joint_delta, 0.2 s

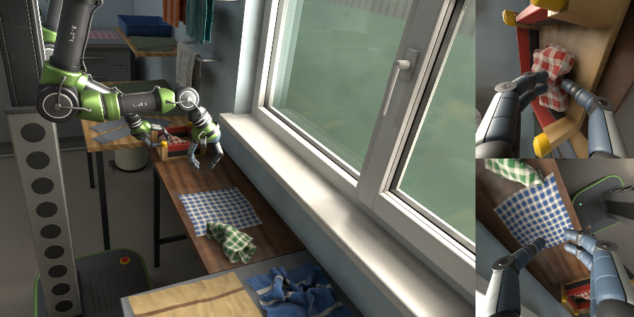R joints 2 -25 119 -15 -57 -155, 367 -255 203, 0 0 -100, -92 38 0, 28, tips 0 -23 145, 12 22 147, -12 22 146. L joints 6 -27 85 3 -40 -8, 363 233 53, 85 -1 -53, -53 0 -85, 20, tips 0 19 145, 12 -18 147, -12 -18 146. Torso joints 833. Base. Camera -39 -1247 822, 41 77 -48, 90 -42 10

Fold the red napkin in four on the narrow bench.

R500500500500500500501t500500500i500500500m500500501 L503494506501499497499t500500500i500500500m500500500 B500500500
